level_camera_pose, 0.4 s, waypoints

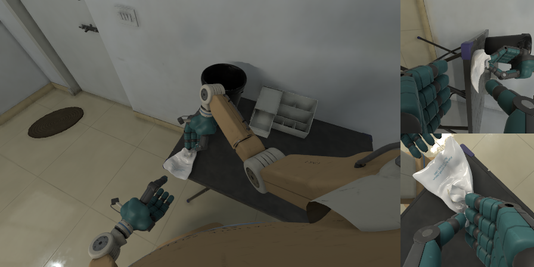R -14 691 437, -22 95 -23, -33 15 93, 0, tips 0 -13 181, 43 7 184, 14 7 184, -14 7 184, -43 6 184. L -158 726 243, 50 30 81, 16 -95 26, 70, tips 0 49 180, 43 -46 183, 14 -46 183, -14 -46 183, -43 -46 183. Camera 1488, 0 81 59, 100 0 0
R496673359478595477467515593000t500500500i500500500m500500500r500500500l500500500 L460681311550530581516405526070t500500500i500500500m500500500r500500500l500500500

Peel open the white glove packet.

Rt500529485i500488495m500488494r500488494l500488495 L462681313551528582515404523060t500495500i500505500m500505500r500505500l500505500
